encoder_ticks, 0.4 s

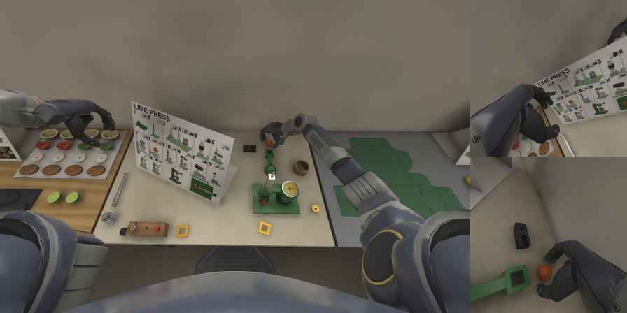R joints 33 48 -67 51 69 -49 -42, 612 -165 18, 0 0 -100, 71 71 0, 52, tips 15 13 124, 24 80 125, 6 81 125, -10 40 66, -22 39 60. L joints 87 68 -55 115 76 -93 6, 401 361 334, 0 0 -100, -99 17 0, 42, tips 15 -19 124, 24 -75 125, 6 -75 125, -10 -41 66, -22 -39 60. Torso joints 673. Base. Head 0 58. Camera 103 1 699, 53 0 -85, 0 -100 0
2420,2599,1286,2632,2828,1495,1572,52,15,13,124,24,80,125,6,81,125,-10,40,66,-22,39,60,3041,2817,1418,3360,2918,992,2118,42,15,-19,124,24,-75,125,6,-75,125,-10,-41,66,-22,-39,60,673,0,0,2048,2048,2707

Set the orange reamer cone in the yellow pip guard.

2417,2597,1287,2627,2829,1499,1569,47,15,17,124,24,76,125,6,77,125,-10,40,66,-21,39,60,3041,2817,1418,3360,2918,992,2118,42,15,-19,124,24,-75,125,6,-75,125,-10,-41,66,-21,-39,59,673,0,0,2048,2048,2706
